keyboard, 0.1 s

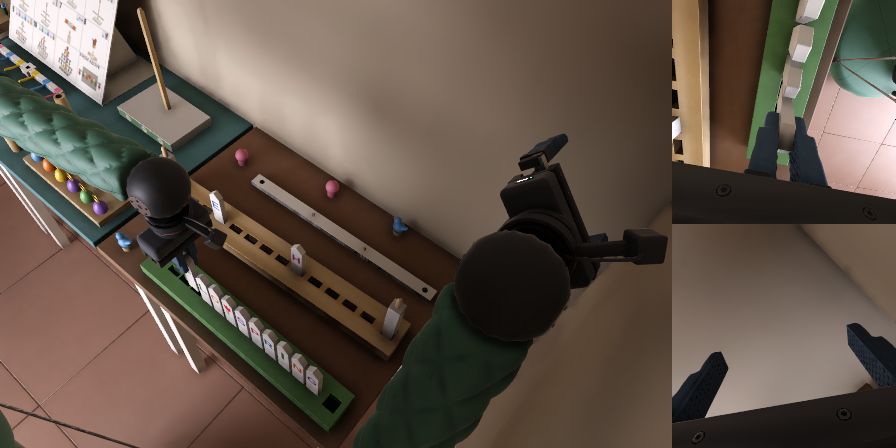R 285 420 346, 60 32 73, 46 61 -65, 110. L -225 786 462, 0 100 0, -63 0 -78, 11. Camera 919, 4 82 58, 100 -5 0

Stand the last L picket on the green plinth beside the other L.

L> f5 x11
